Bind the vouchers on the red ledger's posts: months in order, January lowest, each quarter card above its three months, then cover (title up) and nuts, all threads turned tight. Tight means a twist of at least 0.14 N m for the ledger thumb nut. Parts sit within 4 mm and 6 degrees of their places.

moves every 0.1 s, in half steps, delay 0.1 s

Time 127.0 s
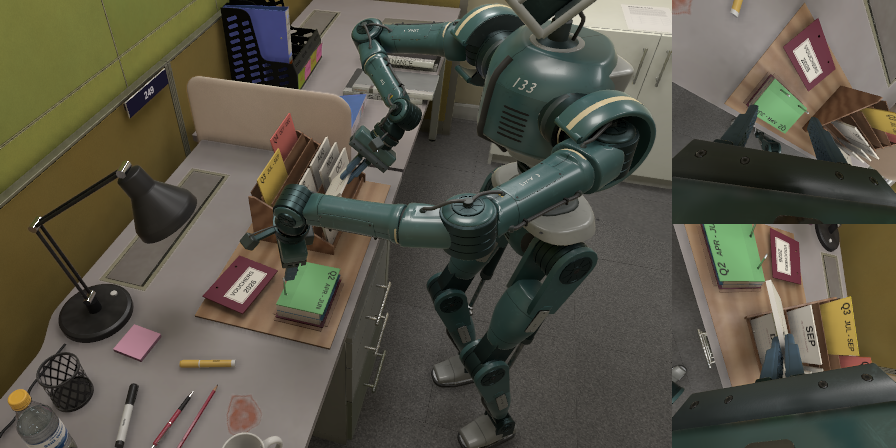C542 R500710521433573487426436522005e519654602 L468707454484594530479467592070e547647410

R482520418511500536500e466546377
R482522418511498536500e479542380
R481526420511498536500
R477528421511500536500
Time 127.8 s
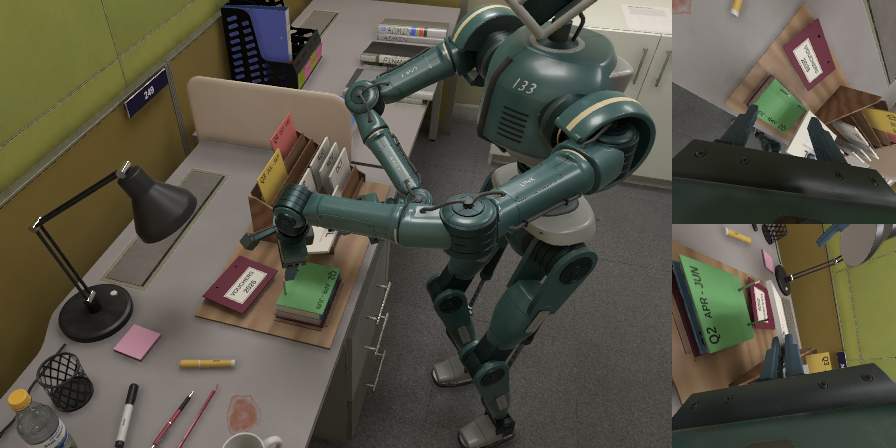C542 R491721486404528495472404508005e514672553 L468707453484594530479467592070e547647410

R474542428511500530500e548536408
R478540435509498527500e555542429
R486534458506498515500e547540458
R490526478503498505500e530528480
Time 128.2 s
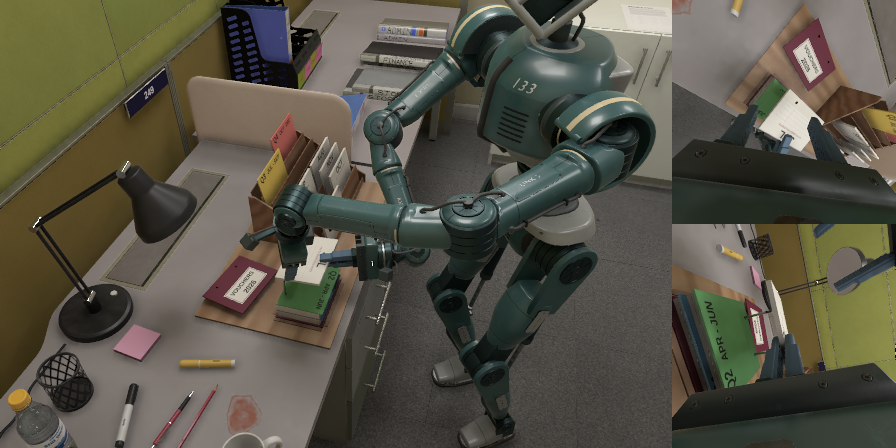C542 R486730471400506496494400501005e524681533 L468707453484594530479467592070e547647410

hold
R498506499500500500500
hold
hold
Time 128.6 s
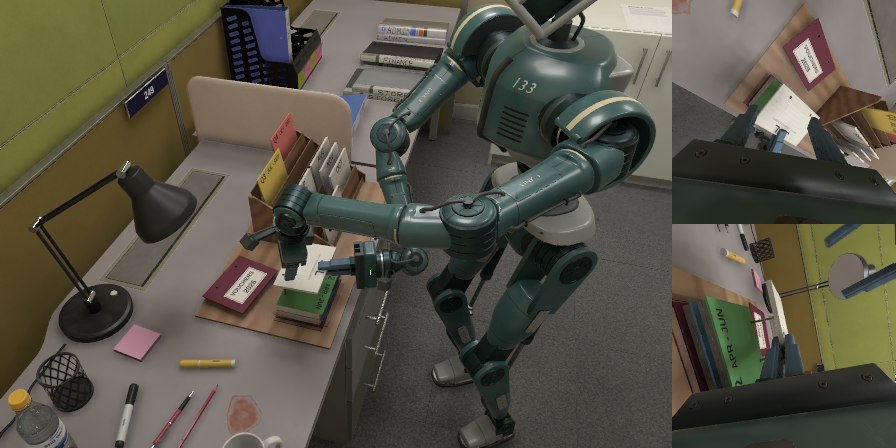C542 R485732469400505496495400501005e528684531 L468707454484594530479467592070e547647410

R500504502
R500506502500500498500
R500510500499500496500
R498514500499500494500
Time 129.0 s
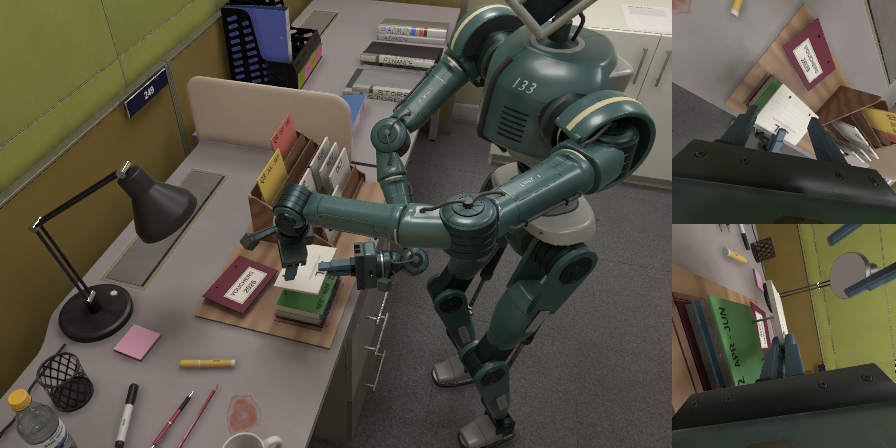C542 R485733470400506496494400501005e529685531 L468707454484594530479467592070e547647410

R500522500499500494500
R500528500498500492500
R500536500498500490500
R500542500497498488500
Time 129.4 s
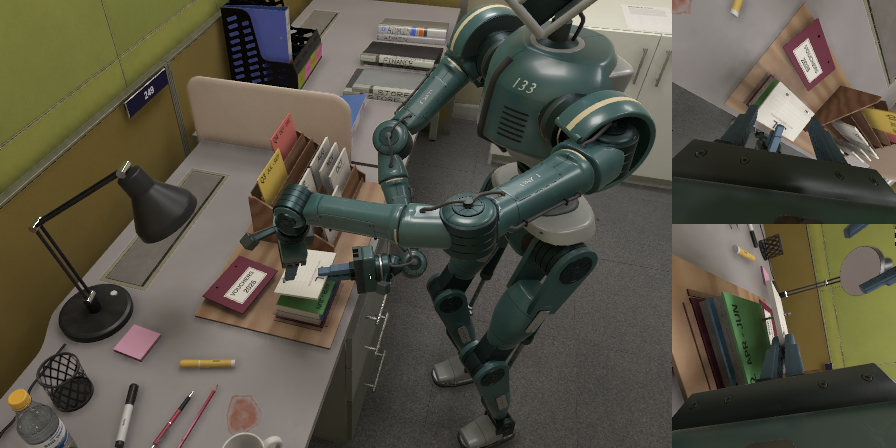C542 R485738470401511496489401502005e530686531 L468707453484594530479467592070e547647410

R500534500498498490500
R500524500499500494510
R500510500499500496508
hold
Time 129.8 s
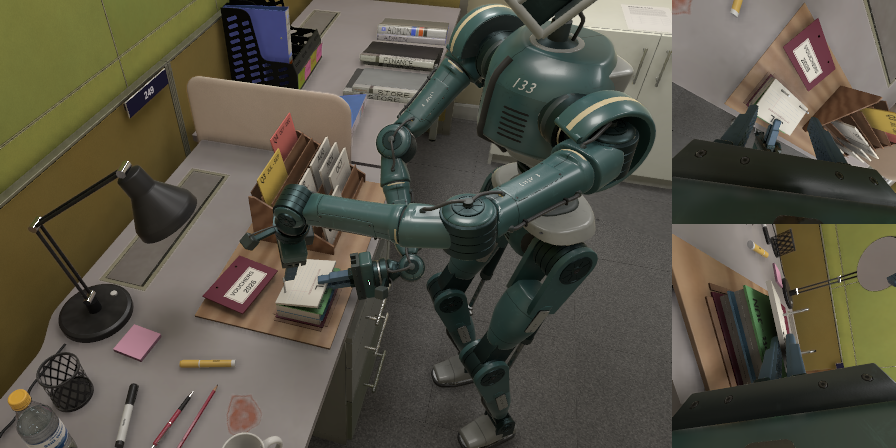C542 R485745470401516495483401504012e532689531 L468707454484594530479467592070e547647410

R500500500500500500500
hold
hold
hold
R514500499
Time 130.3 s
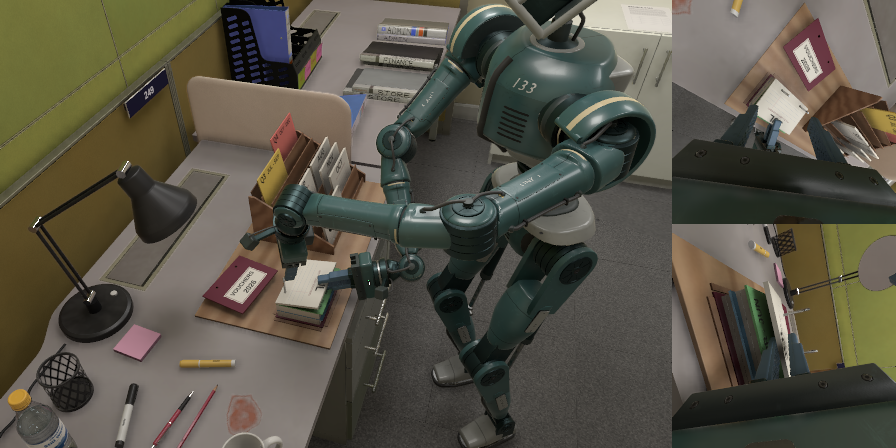C542 R485745470402517495483402504013e532689531 L468707453484594530479467592070e547647410

R531496499
R545486506500500498500
R550476521499500494500e479490524
R537470544495500487500e458480549
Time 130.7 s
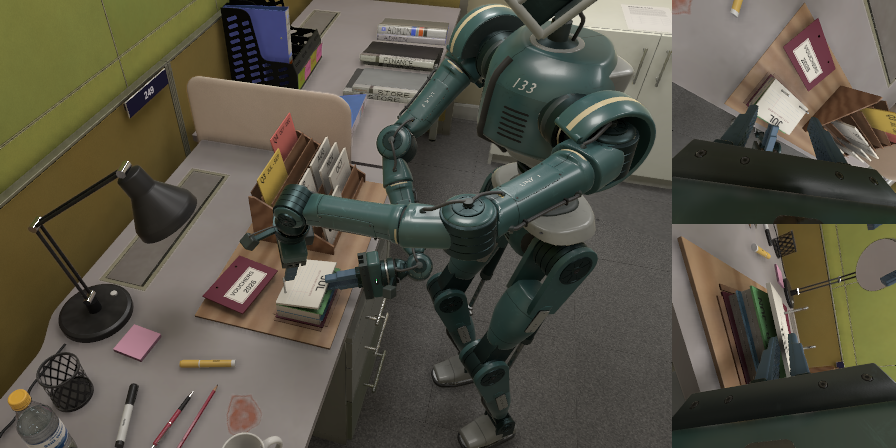C542 R491744470402517495482402504013e532690532 L468707453484594530479467592070e547647410

R518470566493502479500e446474575
R503474580491502471500e444468594
R496478585490500465500
R494482586489500464500
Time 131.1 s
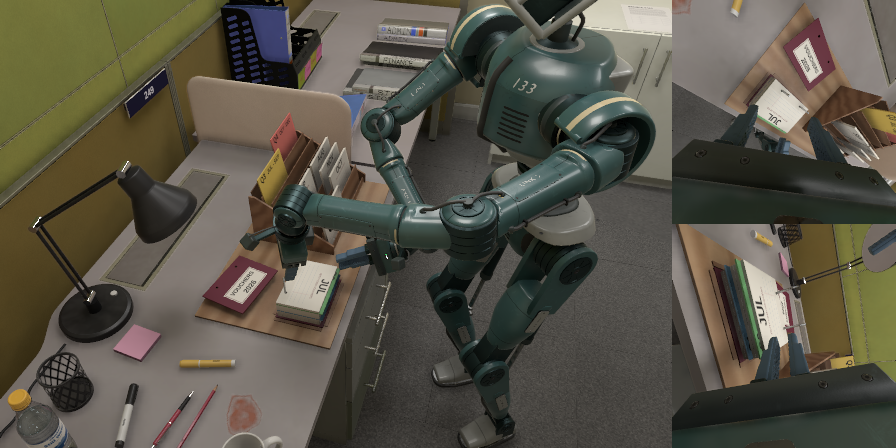C542 R496738482405532494468406508013e522684546 L468707453484594530479467592070e547647410

R492484586490502465500
R490484587490502465500e480452614
R492484586489500464500e491444615
R492482586489500464500e502440619
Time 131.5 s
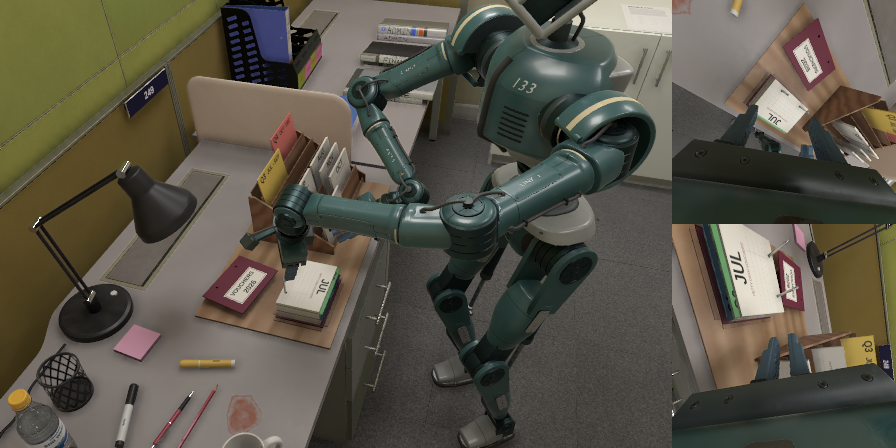C542 R495734501417555491444419516013e516675571 L468707453484594530479467592070e547647410

R491482589489502464500
R490482587490502465500
R488482587490500465500
R488482587489500464500
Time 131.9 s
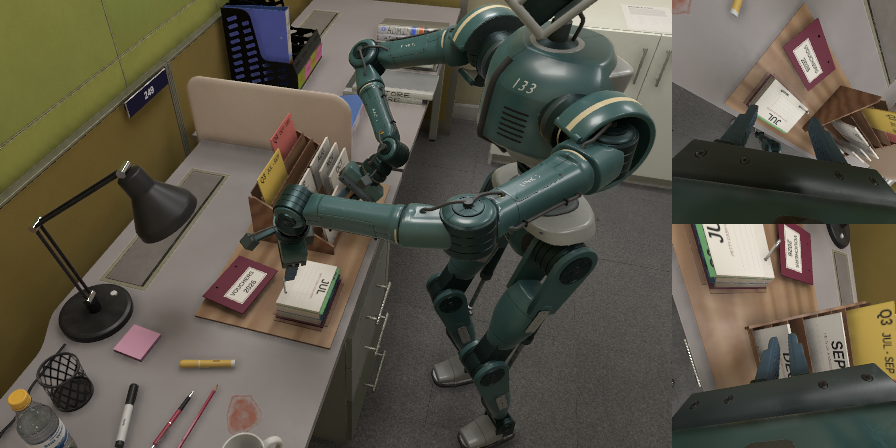C542 R493730520435575486424438522013e519662597 L468707453484594530479467592070e547647410

R486480588491500463500
R486478586489500464500e557436575
R484480588489502464500e559444566
R482480589489502464500
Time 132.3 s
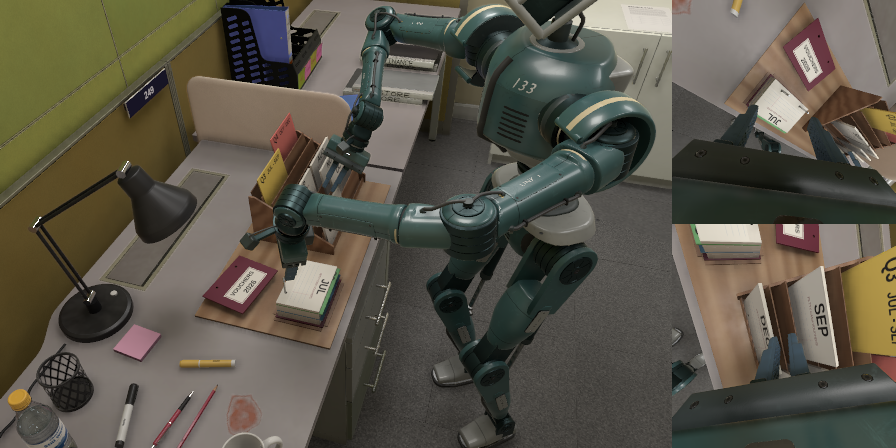C542 R490726538457588480411463526013e531649617 L468707454484594530479467592070e547647410

R484480588489500464500
R482476589489500464500
R484476588489500464500
R485482584490500465500
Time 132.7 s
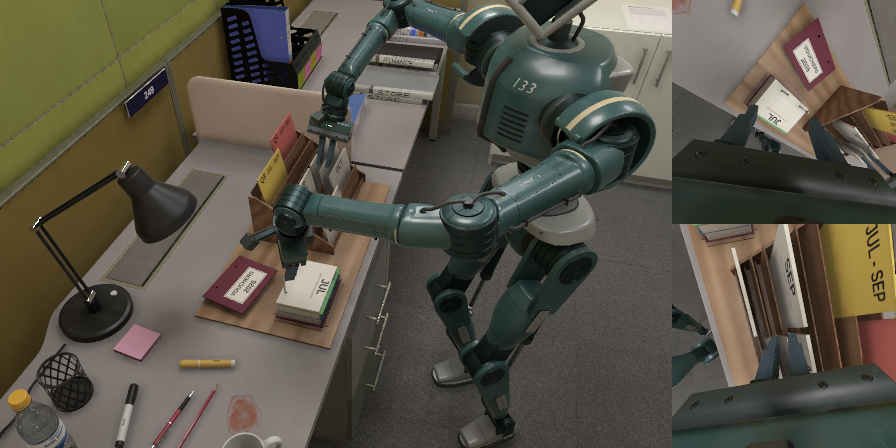C542 R486721558481594472405490529013e542643627 L468707454484594530479467592070e547647410

R485488576491498469500
R491496556492498477500
R494504534497500486500
R498506517499500494500
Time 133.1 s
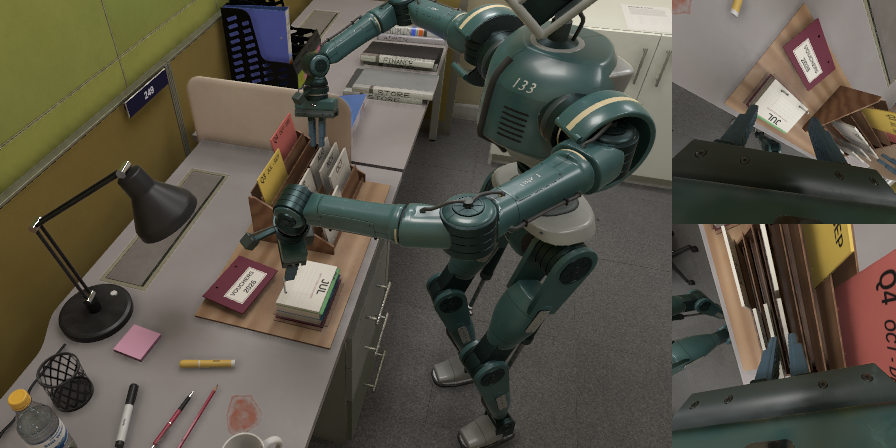C542 R483718574502594466405513529013e544642628 L468707454484594530479467592070e547647410

hold
hold
hold
R504514499
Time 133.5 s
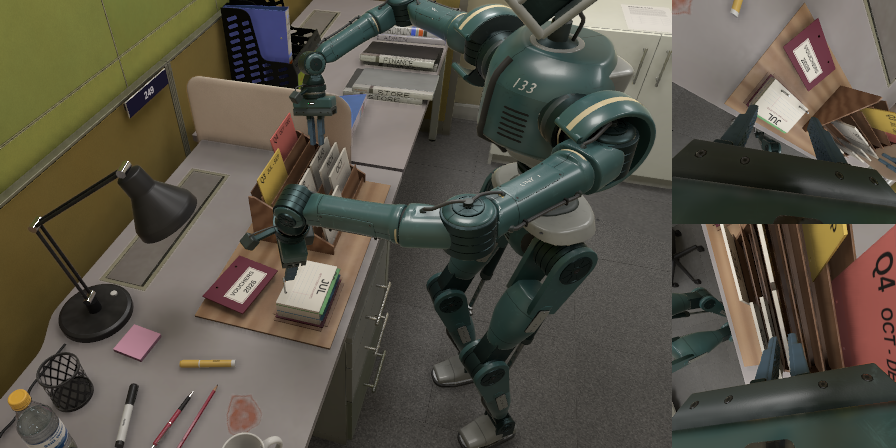C542 R483719576504593465405515528013e544642628 L468707453484594530479467592070e547647410

R506528499
R509538496501500498500
R509538496501500496500
R508532498499500496500
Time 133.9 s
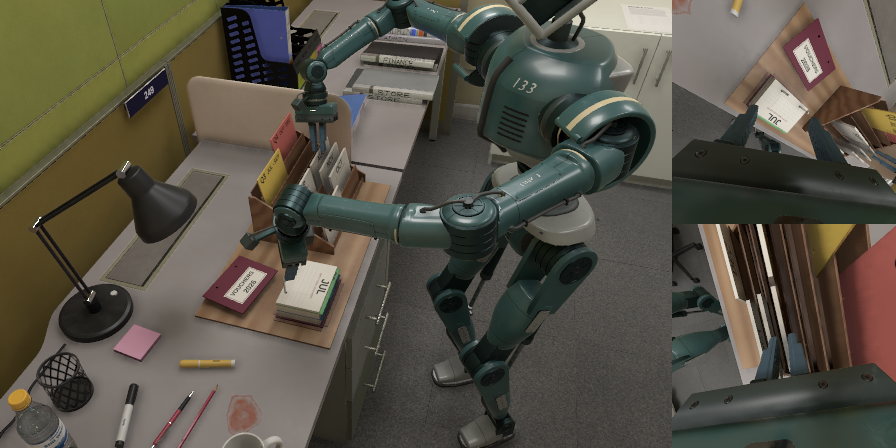C542 R484725575505594465406516529013e543644627 L468707454484594530479467592070e547647410

R506524499497500497500
R502512500499500496500
R500504500500500498500
hold
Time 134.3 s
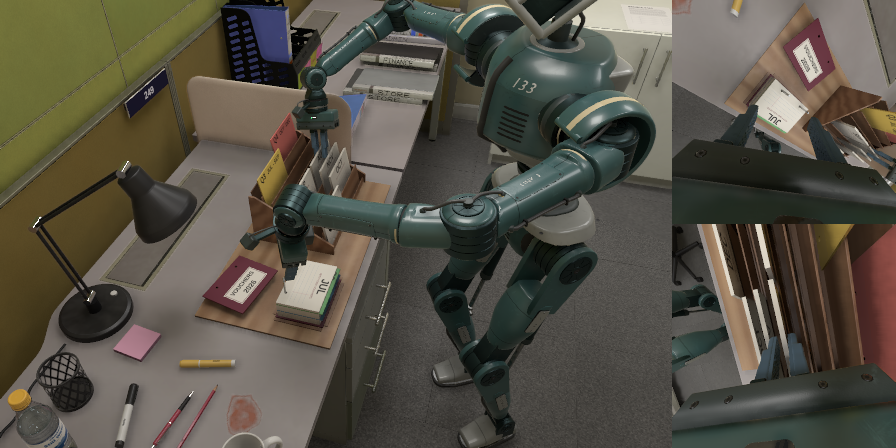C542 R485729575508593465406519528013e541645626 L468707454484594530479467592070e547647410

R500500500500500500487
hold
hold
hold
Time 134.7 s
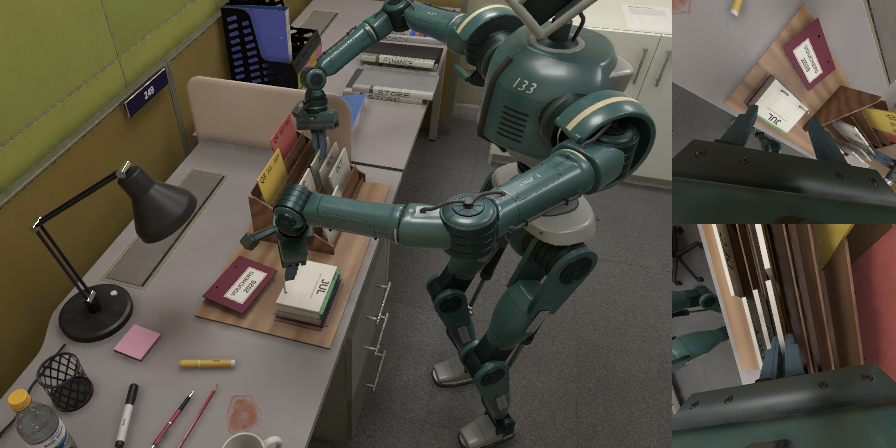C542 R485729575508593464406519528006e541645626 L468707454484594530479467592070e547647410

hold
hold
R498484500
R494464501500500502500
R493436504501500506500
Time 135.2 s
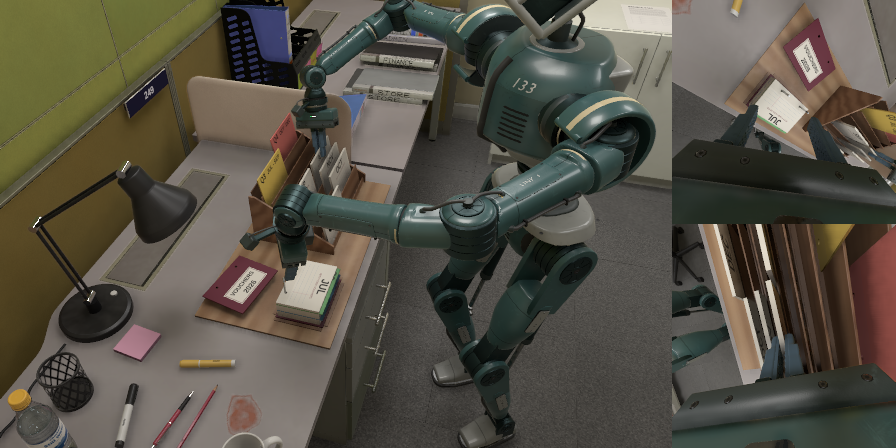C542 R485727575508593464406519528005e541645626 L468707454484594530479467592070e547647410

R494414501503500514500
R500400500508500523500
R505398497509500531500
R508412484510500535500
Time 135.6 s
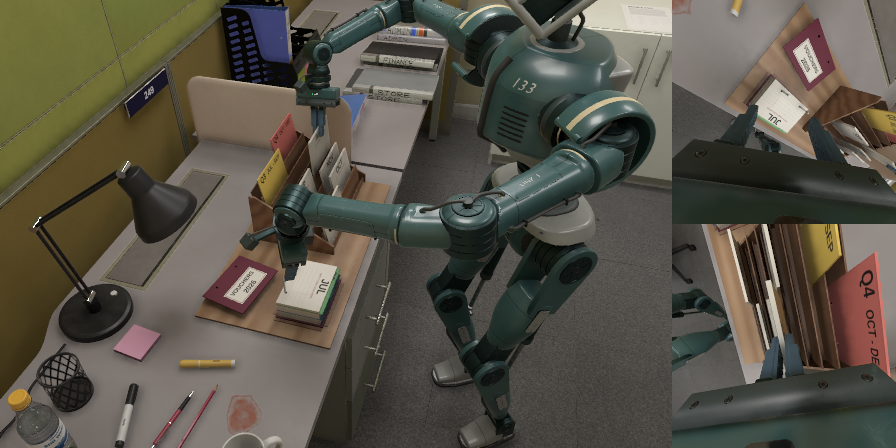C542 R484708575496595468404505529005e548641630 L468707453484594530479467592070e547647410

R507434469510500535500
R506464447510500535500
R507490428510500535500
R507510412511500536500e459500483
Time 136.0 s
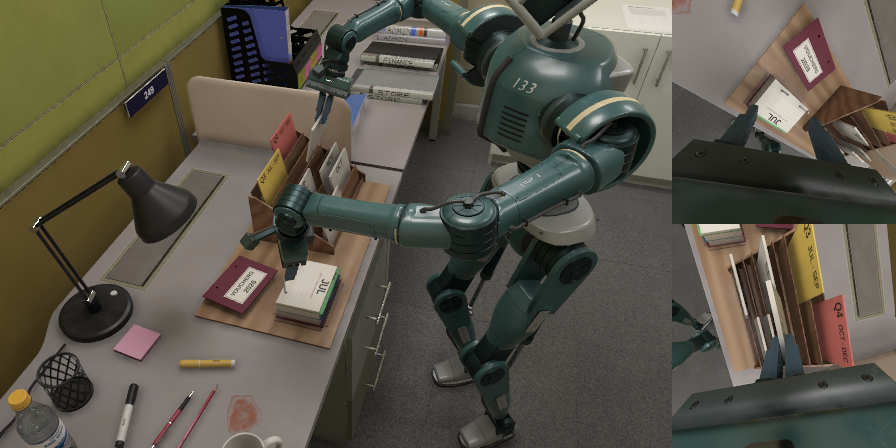C542 R486697567470593476407477528005e555640633 L468707454484594530479467592070e547647410

R508522404510500535500e435500470
R507526402510498535500e419504454
R505528402511498536500e407514438
R503528403511500536500
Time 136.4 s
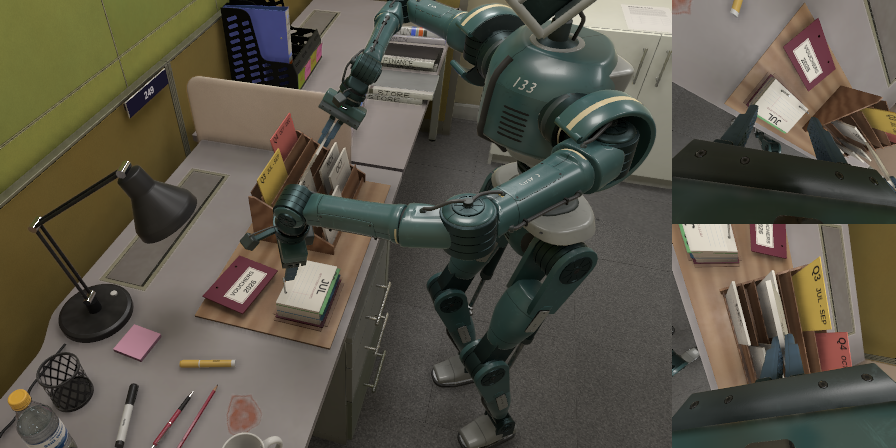C542 R488701546447583484416452524005e542640627 L468707453484594530479467592070e547647410

R503530403509500537500
R501530403509500537500
R501532403509500537500
R499532402511500536500e436560361
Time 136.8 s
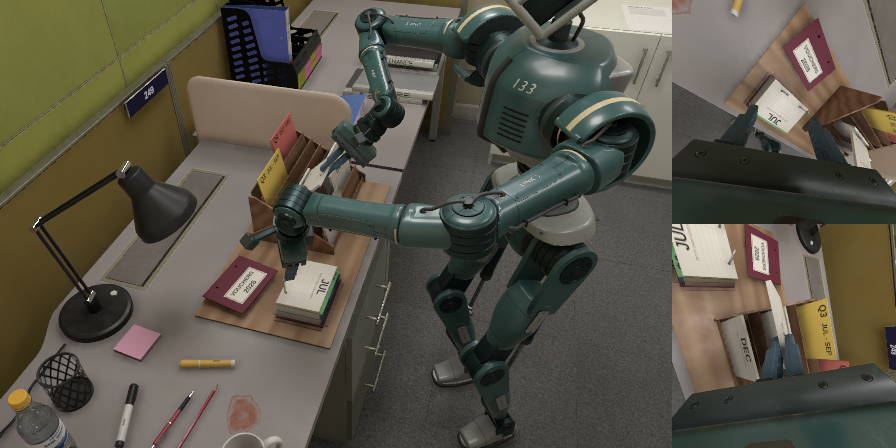C542 R488708526427567489432429520005e522648607 L468707454484594530479467592070e547647410

R499534402511500536500e454560361
R499534402511498536500e473560364
R499538403510498535500e491558370
R497538404510498535500e506554371
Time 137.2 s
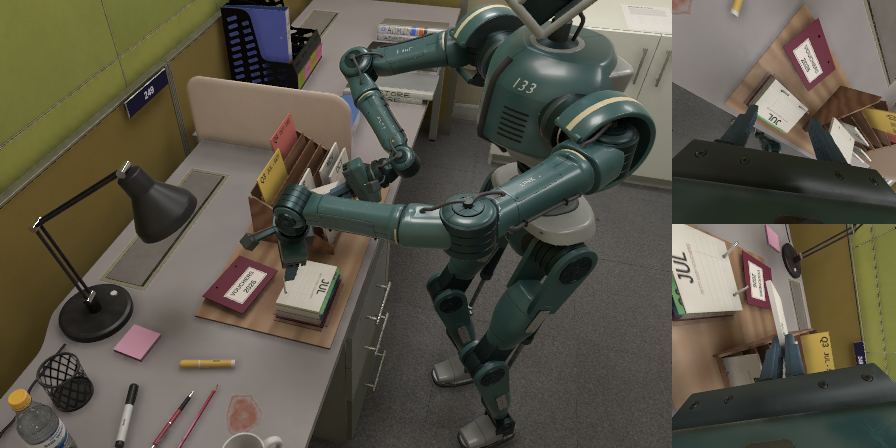C542 R488715505411546494454412513005e511662577 L468707453484594530479467592070e547647410

R495540404510498535500e519554376
R493540405510498535500e531552381
R492540407510500535500e544548384
R493540413509500531500
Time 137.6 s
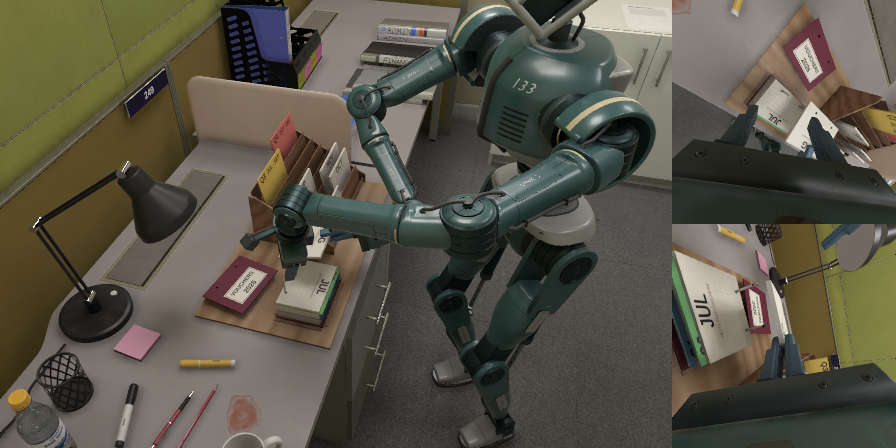C542 R486724484402521496479402506005e515674550 L468707453484594530479467592070e547647410

R494538425508498525500
R494532448506498515500
R493524473503500505500
R494514491502500501500
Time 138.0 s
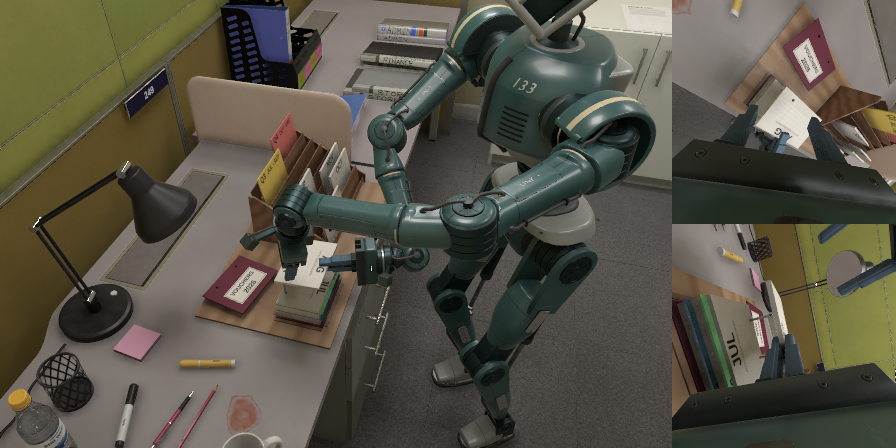C542 R485731470400505496495400501005e526682531 L468707453484594530479467592070e547647410

hold
hold
hold
R500504500500500498500
R500508500
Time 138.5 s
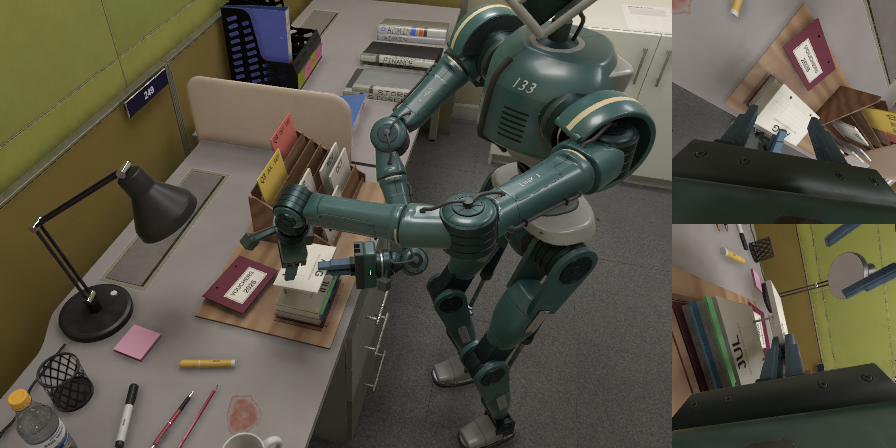C542 R485732469400505496495400501005e528684530 L468707454484594530479467592070e547647410

R500512500501500496500
R500514500501500494500
R500520500499500494500
R500524502496500493500
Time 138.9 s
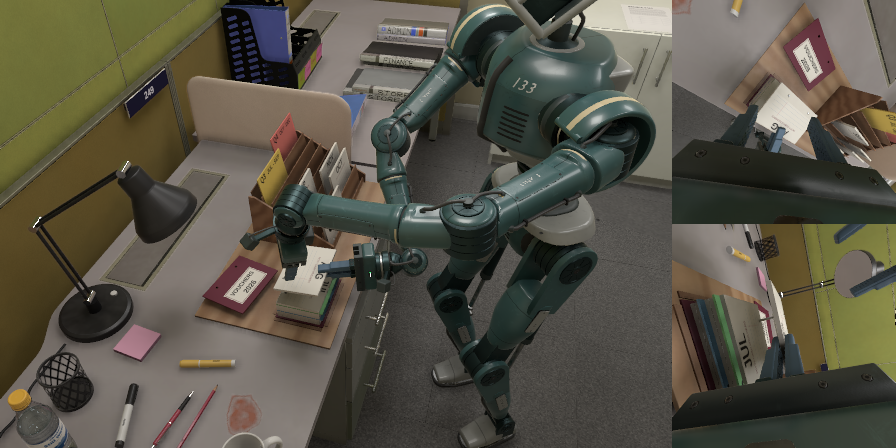C542 R485735469400508496492400501005e529684530 L468707453484594530479467592070e547647410

R500530500496500491500
R498536500497500488500
R500530500498500490500
R500518500499498494510
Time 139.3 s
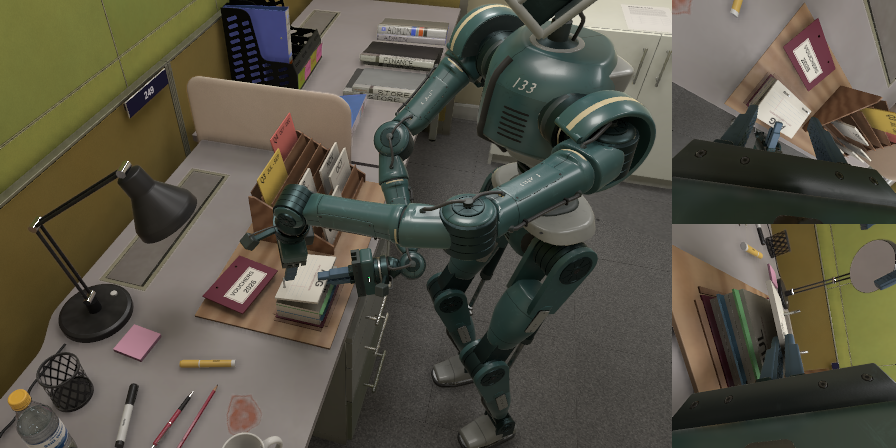C542 R485742470401515496485401503005e531687530 L468707453484594530479467592070e547647410

R500510500499498496508
hold
hold
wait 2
R514498499
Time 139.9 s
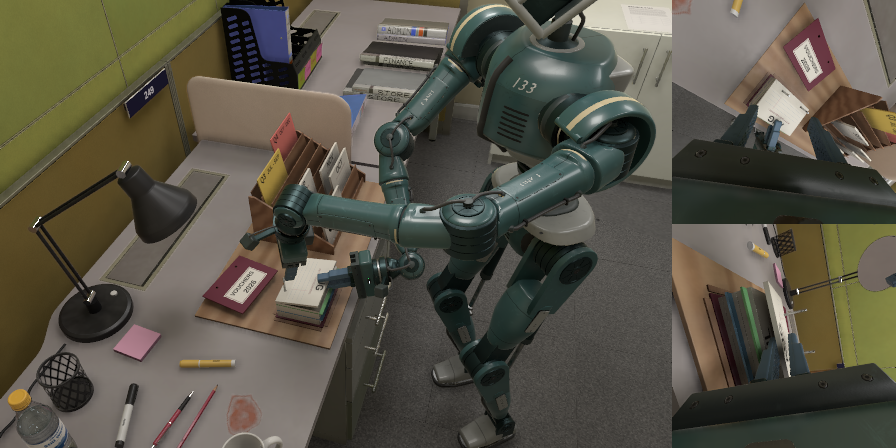C542 R485744470402517495482402504013e531687531 L468707453484594530479467592070e547647410

R530496497
R544486504500500498500
R547476515499502496500
R533470533497502488500
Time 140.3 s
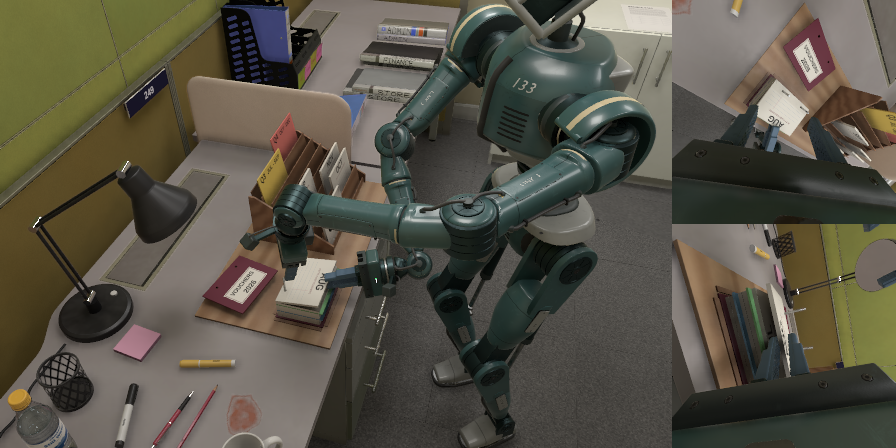C542 R490742470402518495482402504013e531688532 L468707453484594530479467592070e547647410

R515470546493500479500
R496474552491500471500
R486482553490502465500
R484486553489502464500e460464580
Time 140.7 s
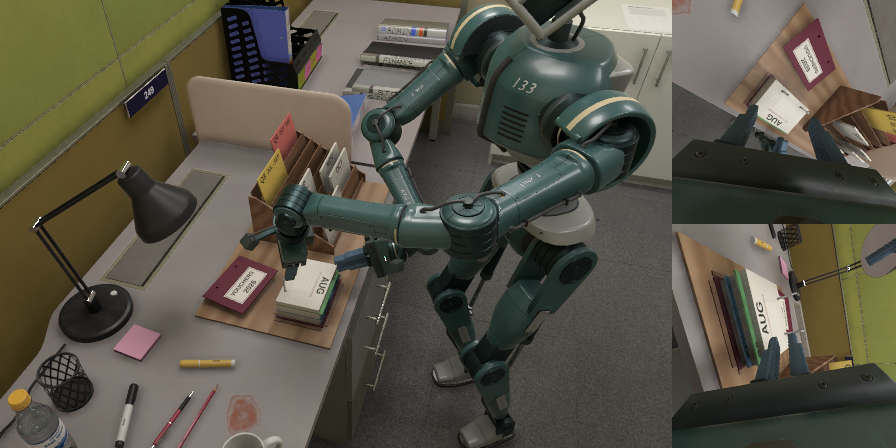C542 R495736479405532494468406508013e522684544 L468707454484594530479467592070e547647410

R484484553489500464500
R482484552490500465500
R480484554490502465500
R482484554489502464500
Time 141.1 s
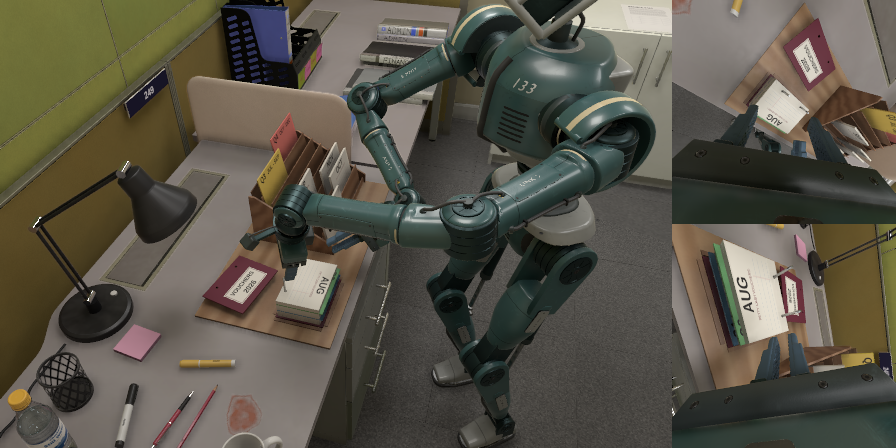C542 R491733490417556491444419515013e515676562 L468707453484594530479467592070e547647410

R482484554489500464500e493454588
R480484554490500465500
R478484555490500465500
R476482555489500464500
